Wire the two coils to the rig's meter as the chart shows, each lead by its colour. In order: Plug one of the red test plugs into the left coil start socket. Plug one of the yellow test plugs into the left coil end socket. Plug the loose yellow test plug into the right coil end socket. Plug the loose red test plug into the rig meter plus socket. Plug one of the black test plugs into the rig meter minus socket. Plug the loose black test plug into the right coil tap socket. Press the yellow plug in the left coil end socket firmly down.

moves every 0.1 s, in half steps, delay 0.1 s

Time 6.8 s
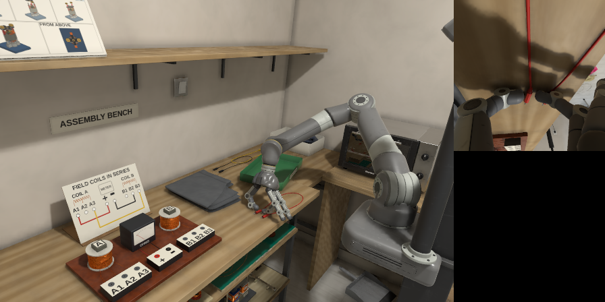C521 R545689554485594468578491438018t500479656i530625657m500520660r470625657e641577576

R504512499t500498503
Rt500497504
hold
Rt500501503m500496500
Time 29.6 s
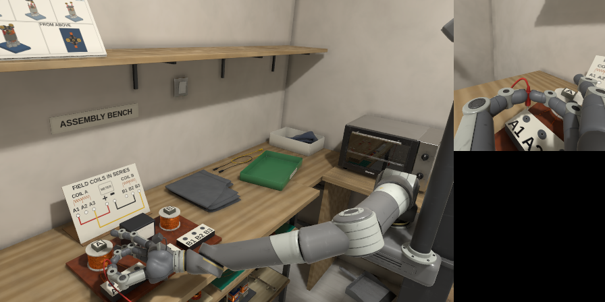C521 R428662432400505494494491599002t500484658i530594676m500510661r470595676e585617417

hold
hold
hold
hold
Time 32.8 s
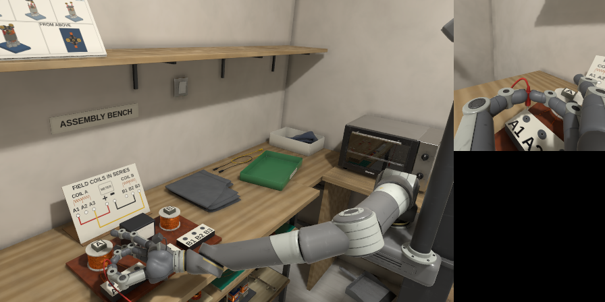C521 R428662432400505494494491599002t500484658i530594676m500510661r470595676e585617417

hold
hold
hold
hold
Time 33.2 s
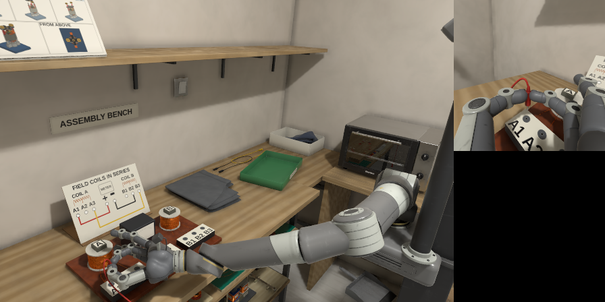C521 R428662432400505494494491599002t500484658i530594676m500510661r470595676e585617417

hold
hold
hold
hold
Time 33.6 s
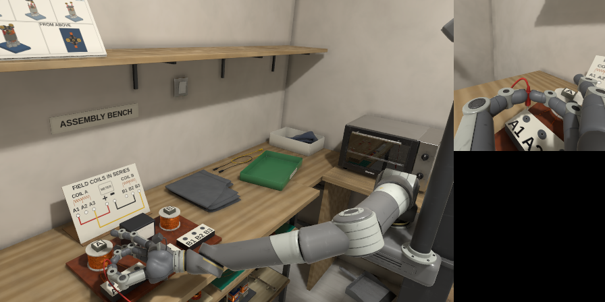C521 R428662432400505494494491599002t500484658i530594676m500510661r470595676e585617417

hold
hold
hold
hold
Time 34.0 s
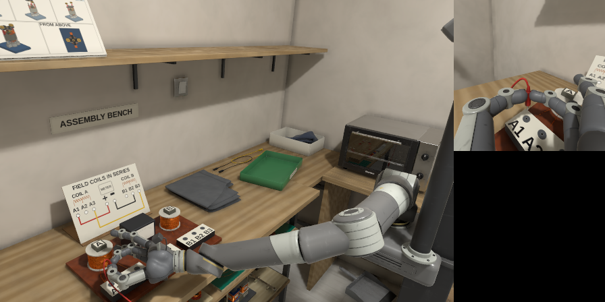C521 R428662432400505494494491599002t500484658i530594676m500510661r470595676e585617417

hold
hold
hold
hold
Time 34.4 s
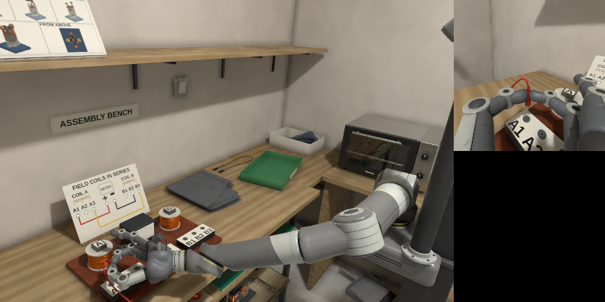C521 R428662432400505494494491599002t500484658i530594676m500510661r470595676e585617417

hold
hold
Re495490505
Re490474512
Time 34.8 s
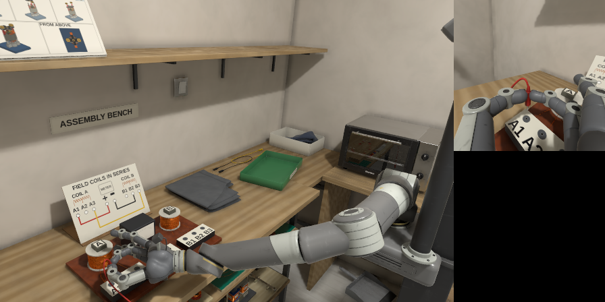C521 R428662432400505494494491599002t500484658i530594676m500510661r470595676e584617417

R498500502e481462521
Re478454528
R500500500e479454530
Re479456532
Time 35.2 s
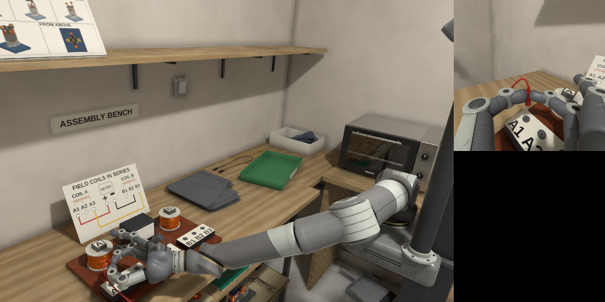C521 R427662432400505495494491599002t500484658i530594676m500510661r470595676e580608423

Re477460534
Re476460538
Re476462540
Re478466540
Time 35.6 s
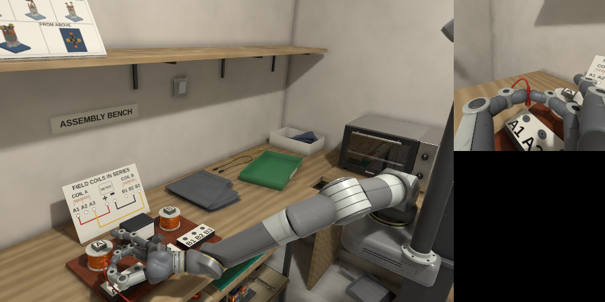C521 R428662432400505495494491599002t500484658i530594676m500510661r470595676e575599431

Re479470542
Re477472544
Re477474546
Re477478546
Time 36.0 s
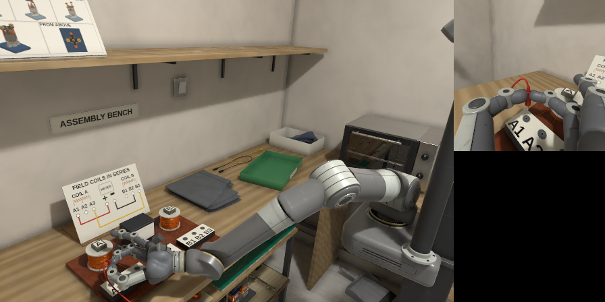C521 R428662432400505495494491599002t500484658i530594676m500510661r470595676e571593440

Re477482548
Re477484548
Re479486548
Re480490550
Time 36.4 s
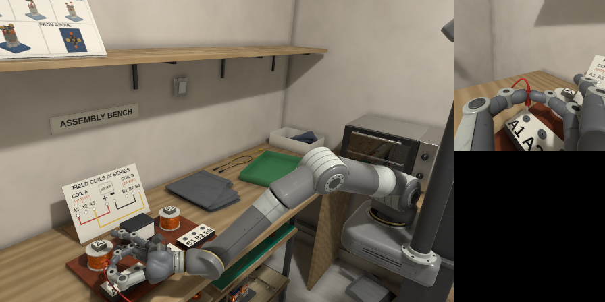C521 R428662432400505495494491599002t500484658i530594676m500510661r470595676e566590450

Re480494550
Re480496550
Re482498550
Re482502550
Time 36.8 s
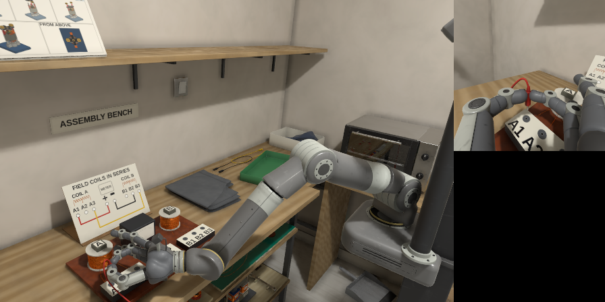C521 R428662432400505495494491599002t500484658i530594676m500510661r470595676e562589461

Re482504550
Re482508552
Re482512550
R500500500e484514549
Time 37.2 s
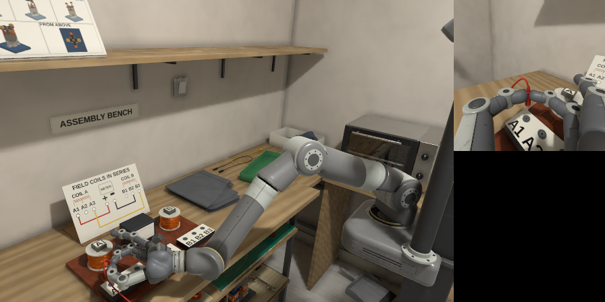C521 R428662432400505495494491599002t500484658i530594676m500510661r470595676e558590472

Re484516551
Re486518551
Re486522549
Re488526549
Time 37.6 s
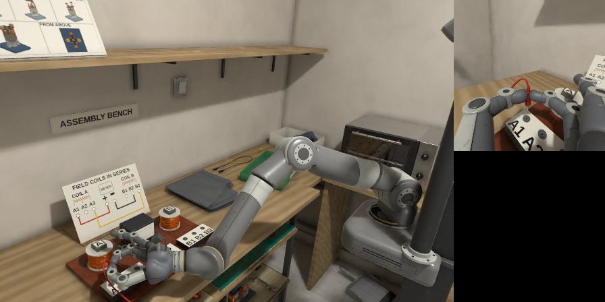C521 R427662432400505495494491599002t500484658i530594676m500510661r470595676e555594483

Re488530549
Re489530546
Re492532548
R502500500e491538544
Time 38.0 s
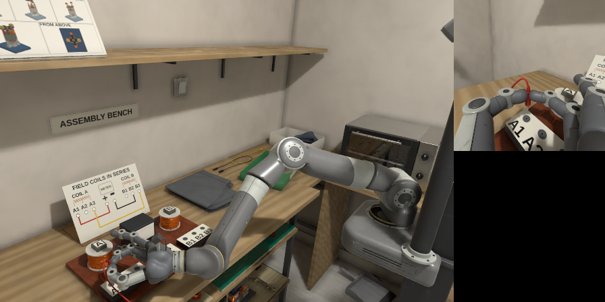C521 R428662432400505495494491599002t500484658i530594676m500510661r470595676e553601493

Re493540542
R500496500e496532535
R500492502e497518521
R500482502e501494508
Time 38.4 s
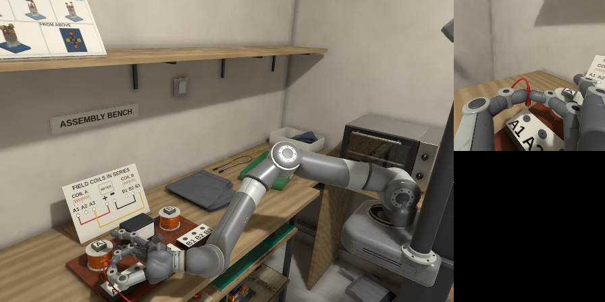C521 R428661432400505495494491599002t500484658i530594676m500510661r470595676e552607501

R500470500
R500454502
R501438504500502498500
R503418506499502496500
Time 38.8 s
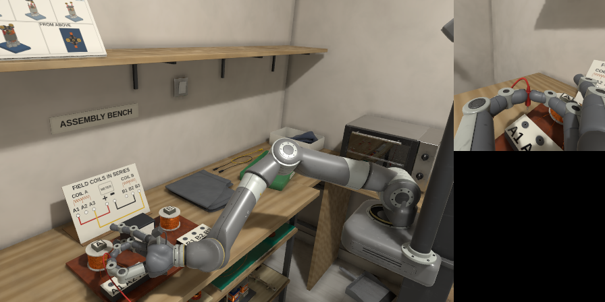C521 R428654433400505495494491599002t500484658i530594676m500510661r470595676e553600502

R505404507499504494500
R506394511499504494500
R506384511501506492500
R509380515500506490500
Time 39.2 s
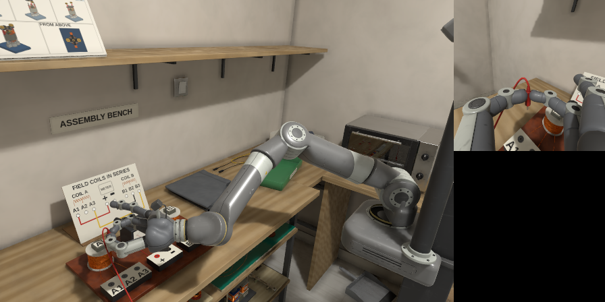C521 R428632435400509497497492600002t500484658i530594676m500510661r470595676e560583503

R513380516498506490500e543422503
R513382520498506490500e545430503
R516380522500506490500e548430498
R520380523500506490500e550434498
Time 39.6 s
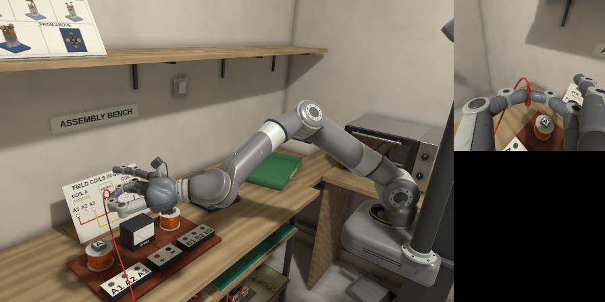C521 R431606439401517502500493600002t500484658i530594676m500510661r470595676e570566503

R523382527498508490500e548442498
R525386530498508490500e549448500
R530386534498506490500e547452502
R534388535498506490500e545458505
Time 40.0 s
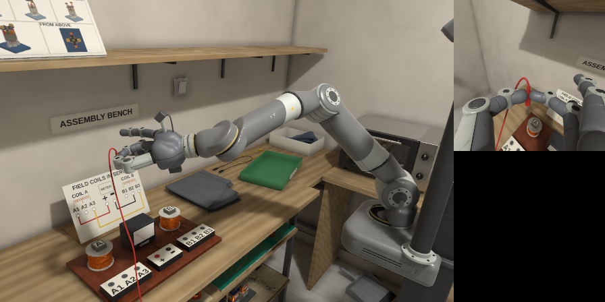C521 R437580445403524506505493600002t500484658i530594676m500510661r470595676e581554503

R537390539498506490500e543464505
R539394542498506490500e541468505
R544398547498508490500e540470508
R550402548498506490500e542470509
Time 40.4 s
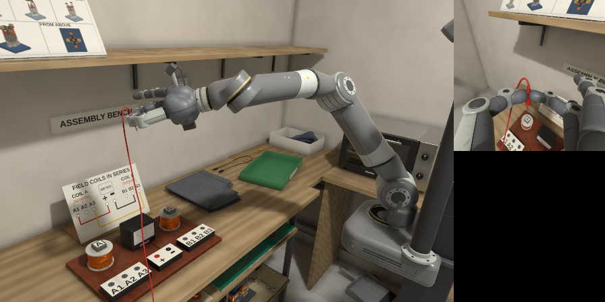C521 R445556454405531510509494599002t500484658i530594676m500510661r470595676e591546505

R555410552498506490500e544472511
R562416559498506490500e549474512
R567424562498508490500e553472514
R572432567498508490500e557472515
